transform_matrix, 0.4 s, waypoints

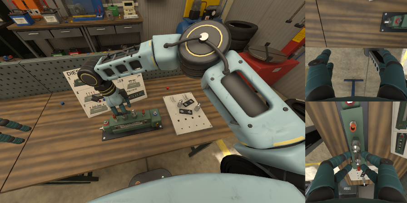R 423 53 188, -3 -24 -97, 99 -13 0, 20, tips 18 -18 131, 19 18 131, -19 18 131, -19 -18 131. L 316 398 306, 0 0 -100, 0 -100 0, 112, tips 19 66 131, 19 -66 131, -19 -66 131, -19 66 131. Base. Head -13 52. Camera 127 -14 596, 60 -14 -78, -22 -98 0
right matrix: 0.125 0.992 -0.033 0.423 0.961 -0.129 -0.244 0.053 -0.246 -0.001 -0.969 0.188; gripper: 0.020; thumb: 0.018 -0.018 0.131; index: 0.019 0.018 0.131; middle: -0.019 0.018 0.131; ring: -0.019 -0.018 0.131
left matrix: 1.000 0.000 -0.003 0.316 0.000 -1.000 0.000 0.398 -0.003 0.000 -1.000 0.306; gripper: 0.112; thumb: 0.019 0.066 0.131; index: 0.019 -0.066 0.131; middle: -0.019 -0.066 0.131; ring: -0.019 0.066 0.131
base: 0.000 0.000 0.000
head: -0.221 0.900

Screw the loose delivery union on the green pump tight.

right matrix: -0.782 0.591 0.196 0.439 0.573 0.807 -0.147 0.060 -0.245 -0.003 -0.969 0.188; thumb: 0.018 -0.018 0.130; index: 0.019 0.018 0.130
